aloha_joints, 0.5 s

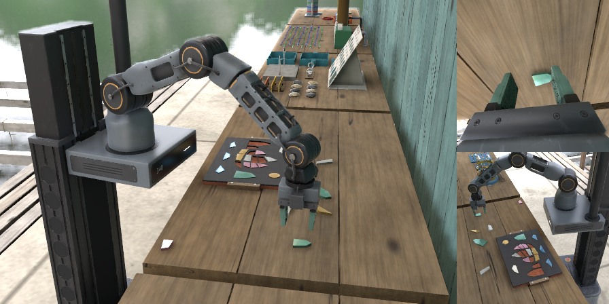R joints 12 59 72 0 50 -109, 611 -117 871, -1 1 -100, 99 12 -1, 57. Torso joints 554. Base. Camera 884 -1187 1506, -36 85 -38, 92 39 -2
[0.211, 1.024, 1.254, 0.006, 0.876, -1.910, 0.61, 0.554, 0.000, 0.000, 0.000]

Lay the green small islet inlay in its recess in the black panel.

[0.250, 1.138, 1.070, 0.000, 0.941, -2.036, 0.61, 0.554, 0.000, 0.000, 0.000]
